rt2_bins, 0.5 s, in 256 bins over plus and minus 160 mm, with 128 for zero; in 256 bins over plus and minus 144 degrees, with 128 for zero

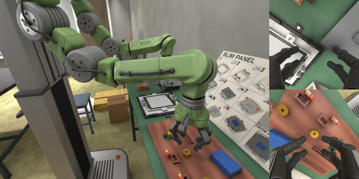R 478 -341 55, 6 7 -100, -78 62 0, 34, tips 18 -25 147, 18 25 147, -18 25 146, -18 -25 147. L 526 111 61, -1 0 -100, 76 65 -1, 77, tips 19 51 147, 18 -42 144, -18 -43 145, -18 40 142. Base. Camera 303 -667 411, 3 91 -42, 99 -7 -8

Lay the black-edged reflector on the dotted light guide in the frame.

0 128 128 128 128 128 128 186 128 128 128 128 128 128 128 128 128 128 128 128 171 214 123 128 128 100 157 128 116 116 128 134 121 128 135 120 128 123 122 128 128 128
